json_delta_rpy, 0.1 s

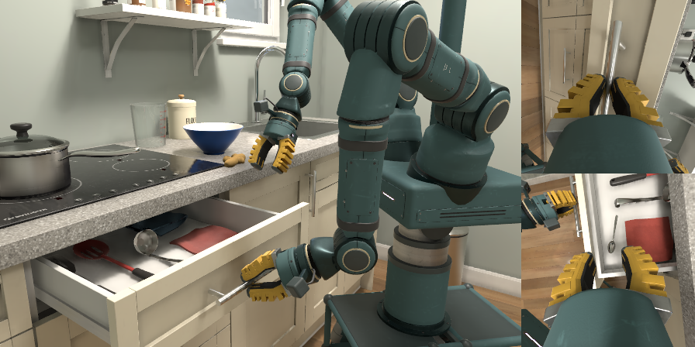R 462 64 204, 40 41 -82, 71 -70 0, 39. L 527 288 40, 85 -31 -43, 33 -33 89, 8. Camera 619 967 420, -15 -96 -25, -99 15 0

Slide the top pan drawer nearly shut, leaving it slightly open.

{"right": {"position": {"x": -5.3, "y": -2.8, "z": 5.1}, "rotation": {"roll": 0.0, "pitch": 0.2, "yaw": -0.1}, "grip": 0.91}, "left": {"position": {"x": 0.0, "y": -0.1, "z": 0.0}, "grip": 0.03}}
